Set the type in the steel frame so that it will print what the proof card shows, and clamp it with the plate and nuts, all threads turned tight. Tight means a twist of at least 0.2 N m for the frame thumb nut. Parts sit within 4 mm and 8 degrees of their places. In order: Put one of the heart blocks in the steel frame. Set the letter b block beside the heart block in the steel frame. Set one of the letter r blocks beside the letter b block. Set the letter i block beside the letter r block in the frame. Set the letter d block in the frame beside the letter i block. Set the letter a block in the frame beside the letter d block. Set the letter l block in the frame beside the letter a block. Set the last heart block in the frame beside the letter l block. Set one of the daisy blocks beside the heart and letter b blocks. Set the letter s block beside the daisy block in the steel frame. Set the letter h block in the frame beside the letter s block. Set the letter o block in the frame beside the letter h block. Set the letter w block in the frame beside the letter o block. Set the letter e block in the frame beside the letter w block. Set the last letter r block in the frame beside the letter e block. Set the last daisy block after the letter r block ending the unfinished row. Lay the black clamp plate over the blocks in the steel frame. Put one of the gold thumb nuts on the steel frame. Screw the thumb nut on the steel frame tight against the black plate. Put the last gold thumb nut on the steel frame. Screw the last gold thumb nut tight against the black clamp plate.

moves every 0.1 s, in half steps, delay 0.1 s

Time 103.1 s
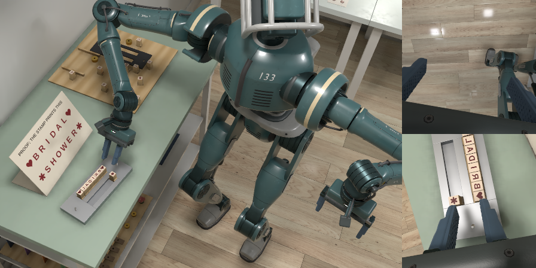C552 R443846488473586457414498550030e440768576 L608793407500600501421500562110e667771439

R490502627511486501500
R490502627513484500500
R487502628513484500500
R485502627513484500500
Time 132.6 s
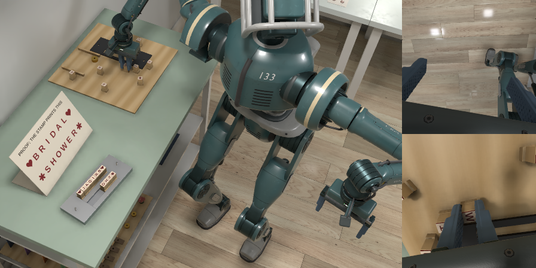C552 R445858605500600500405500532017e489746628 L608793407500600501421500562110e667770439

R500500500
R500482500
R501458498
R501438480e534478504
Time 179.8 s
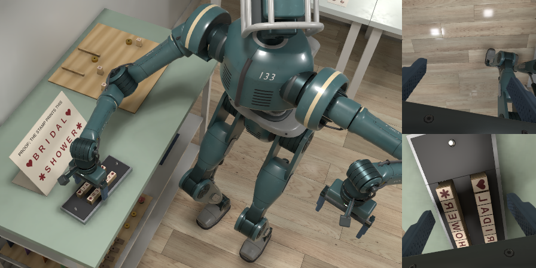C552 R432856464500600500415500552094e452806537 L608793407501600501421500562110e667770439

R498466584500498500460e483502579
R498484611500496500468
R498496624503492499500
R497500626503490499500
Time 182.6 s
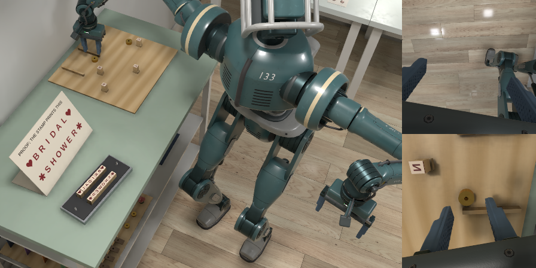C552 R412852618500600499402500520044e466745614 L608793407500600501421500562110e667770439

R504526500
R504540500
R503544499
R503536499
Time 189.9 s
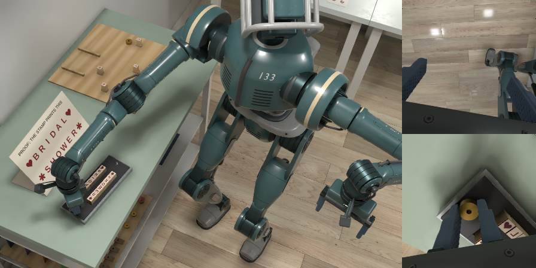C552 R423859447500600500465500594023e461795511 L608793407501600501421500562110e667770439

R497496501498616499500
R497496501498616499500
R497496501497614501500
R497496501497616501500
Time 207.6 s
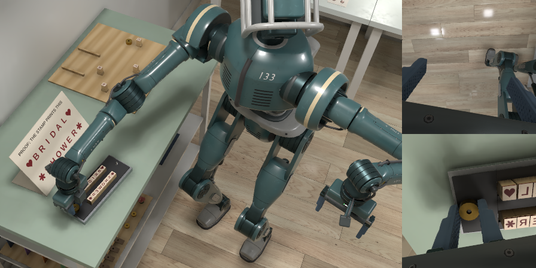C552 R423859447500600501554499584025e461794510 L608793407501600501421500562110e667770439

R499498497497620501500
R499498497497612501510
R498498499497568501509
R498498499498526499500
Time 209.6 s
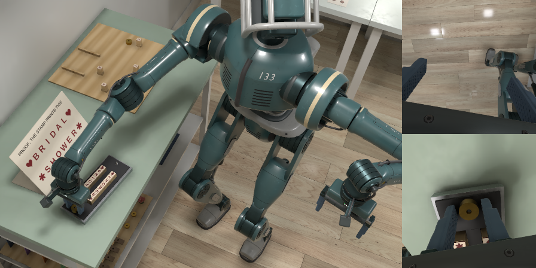C552 R423859447499600500406499535034e460793511 L608793407501600501421500562110e667770439

R500500500502382501500e501500498
R501500498502388501478
R501500498501430498500
R498500499500474500500
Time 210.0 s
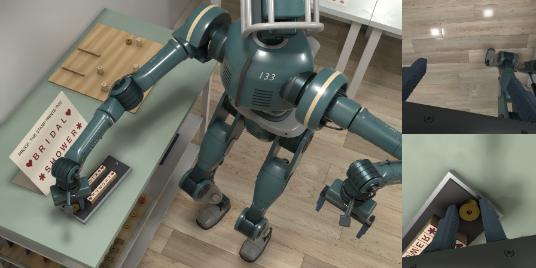C552 R423859446500600500410500457026e459792511 L608793407500600501421500562110e667770439

hold
R500500500500508500500
R500500500500550500500
R500500500500594500500
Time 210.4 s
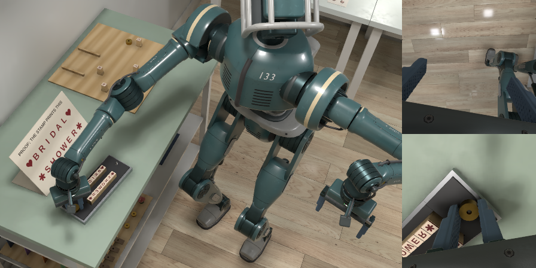C552 R423859446500600500409500457025e460792511 L608793407501600501421500562110e667770439

R500500500498616499500
R500500500498618499500
R500500500498618499500
R500500500498618499500
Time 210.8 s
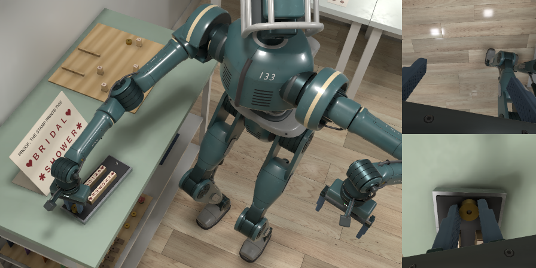C552 R422859446500600500408500538025e460792511 L608793407501600501421500562110e667770439

R500500500498618499500e505508498
R500498500498618499500
R500498500498620499500
R500498500498620499500
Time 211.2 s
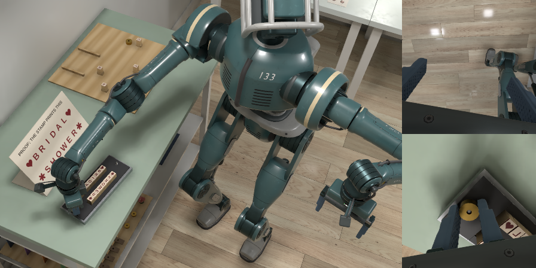C552 R422859447500600500470500595025e461794511 L608793407501600501421500562110e667770439

R500498500498620499500
R501498498498618499500
R501498498498618499500
R501498498497620501500
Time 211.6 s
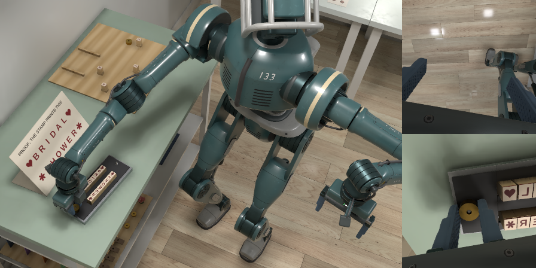C552 R422859447500600501554499584025e461794510 L608793407501600501421500562110e667770439

R499498497497618501500
R499498497498610499500
R499498497498570499500
hold
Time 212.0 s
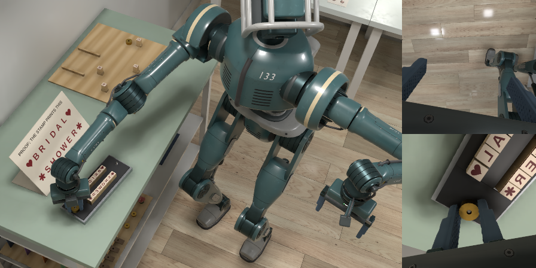C552 R423859447500600501598500518025e462794510 L608793407500600501421500562110e667770439

R499498497497504501500
hold
hold
R499498497500498500510
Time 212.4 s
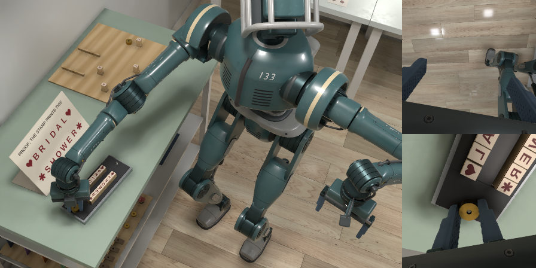C552 R423859447500600500599500513025e462795510 L608793407501600501421500562110e667770439

R499498497500498500509
hold
hold
R499500502500492500500
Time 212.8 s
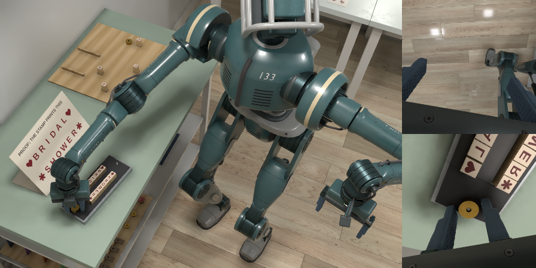C552 R423859446500600500599500514034e462794509 L608793407501600501421500562110e667770439

R500500500500452500500
R498502499500408500500e504502502
R498500499500386500500
R500502500502380501500
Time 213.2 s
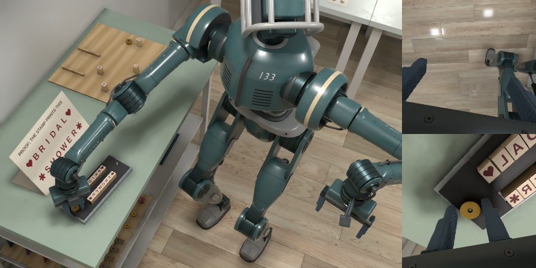C552 R422859446500600500583500556034e462794510 L608793407501600501421500562110e667770439

R500500500501382503500
R500500500502382501500
R500500500502382501500
R501500498500382500500
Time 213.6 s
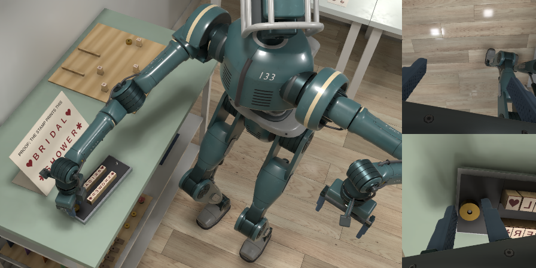C552 R422859446500600500511500599034e461794510 L608793407501600501421500562110e667770439

R502502501500380500500
R500500500502382501500
R500500500502382501500
R500500500500382500500
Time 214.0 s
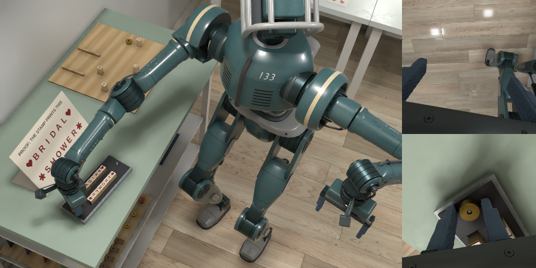C552 R422859446500600500431500572034e460793510 L608793407501600501421500562110e667770439

R500500500500382500500
R500498500502382501500
R501498498502382501500
R500500500500390500478e501504498
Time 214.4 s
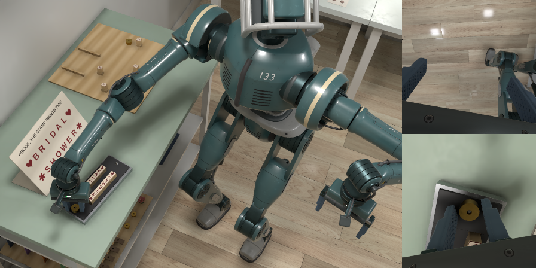C552 R423859446500600500400500493034e460792511 L608793407501600501421500562110e667770439

R499502502500430500500
R502502501500474500500
hold
R498500499500508500500
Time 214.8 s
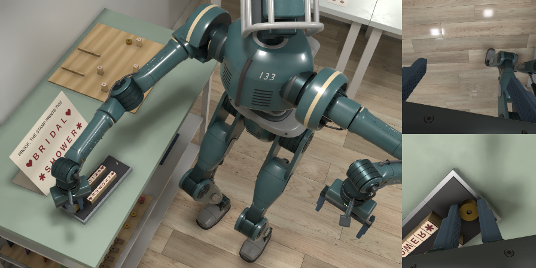C552 R423859446500600500412500452024e460793511 L608793407501600501421500562110e667770439

R498500499500550500500
R498500499500594500500
R498500499498614499500
R500500500498618499500
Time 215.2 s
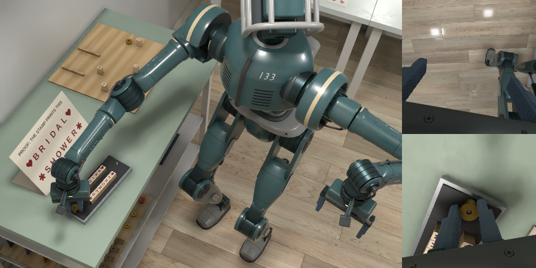C552 R423859446500600500400500496023e460792510 L608793407501600501421500562110e667770439

R500500500498618499500
R500500500498618499500
R501500498498620499500
R501498498498618499500
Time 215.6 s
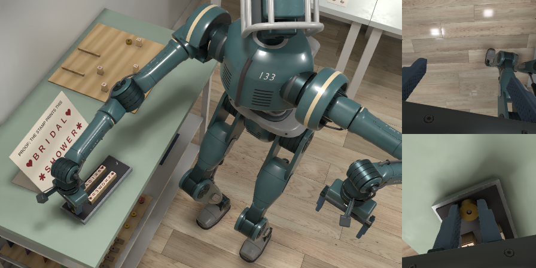C552 R422859446500600500433500574023e460793510 L608793407501600501421500562110e667770439

R501498498498618499500
R501498498498618499500
R501498498498618499500
R501498498497618501500
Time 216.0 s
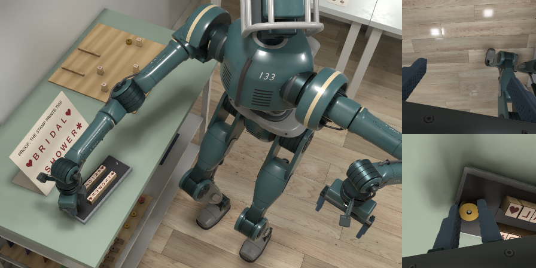C552 R422859447500600501514499599023e461793510 L608793407501600501421500562110e667770439

R499498497496618500500e503512499
R500498496496618500500
R500498496497618501500
R500498496497612501511
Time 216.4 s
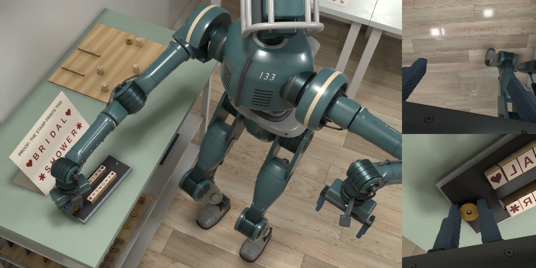C552 R423859447500600501585499553023e462794510 L608793407501600501421500562110e667770439

R500498496497570501500
R498498495497528501500
hold
R499500502500492500500
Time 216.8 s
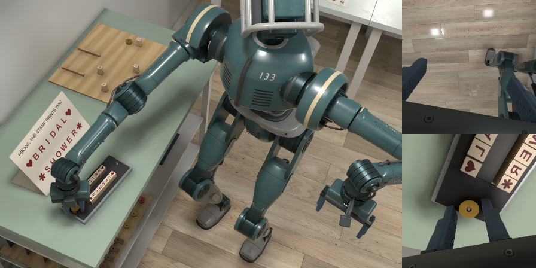C552 R423859446500600500599500513034e462795509 L608793407500600501421500562110e667770439

R499500502500450500500
R499502502500406500500
R500502500502386501500
R500500500502382501500
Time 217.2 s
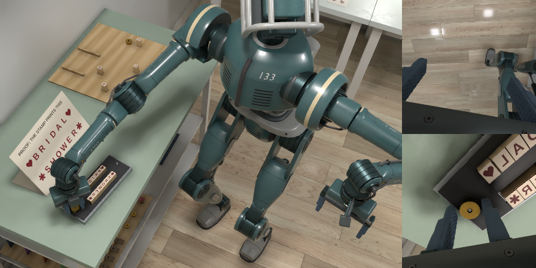C552 R423859446500600500583500556034e462794510 L608793407501600501421500562110e667770439

R500500500502382501500
R499500502500382500500
R500500500500380500500
R500500500502380501500
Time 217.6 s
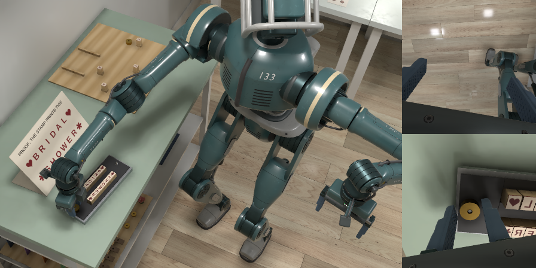C552 R422859446500600500511500599034e461793510 L608793407501600501421500562110e667770439

R501500498502380501500
R500500500502380501500
R500500500500382500500
R500500500500382500500e499504502
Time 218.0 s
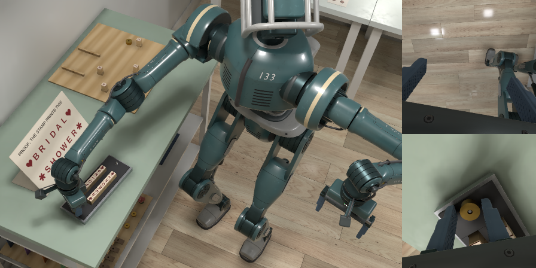C552 R423859446500600500431499572034e461792510 L608793407501600501421500562110e667770439

R500500500500380500500
R501500498502380501500
R498500499502382501500
R500500500500390500478
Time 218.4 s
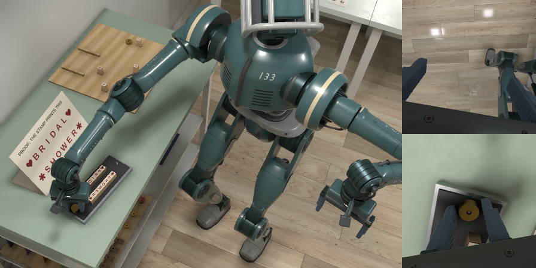C552 R422859446500600500400500493034e460792510 L608793407501600501421500562110e667770439

R501500503500428500500
hold
R498500499500496500500
R498500499500508500500
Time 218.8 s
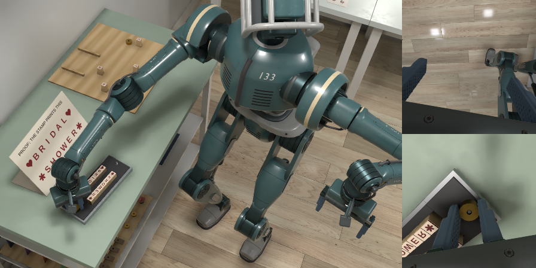C552 R423859446500600500412500452025e460792511 L608793407500600501421500562110e667770439

R498500499500550500500
R498500499500594500500
R498500499497614501500
R498500499497618501500
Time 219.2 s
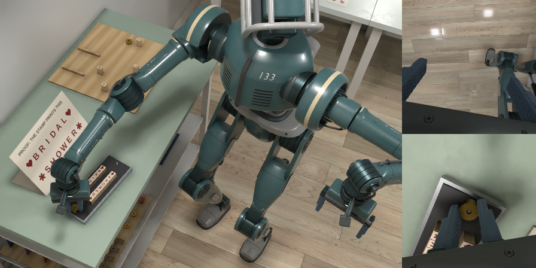C552 R423859446500600500400500496023e460792510 L608793407500600501421500562110e667770439

R498500499498620499500
R499500497498618499500
R501500498498618499500
R501500498498620499500e506508496
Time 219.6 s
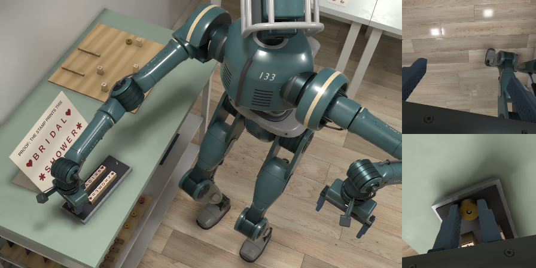C552 R422859447500600500432500574023e460792510 L608793407500600501421500562110e667770439

R501500498498620499500
R499500497498620499500
R499500497498618499500
R499500497497618501500
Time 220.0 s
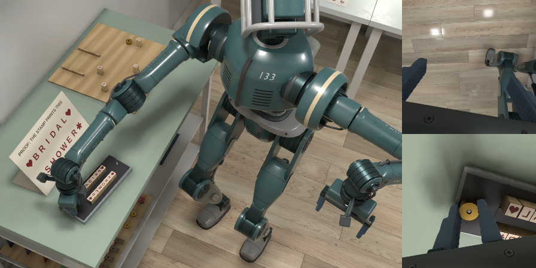C552 R423859447500600501514499599023e461793510 L608793407500600501421500562110e667770439

R499500497497618501500
R499500497497618501500
R499500497497620501500
R500498496496612500500
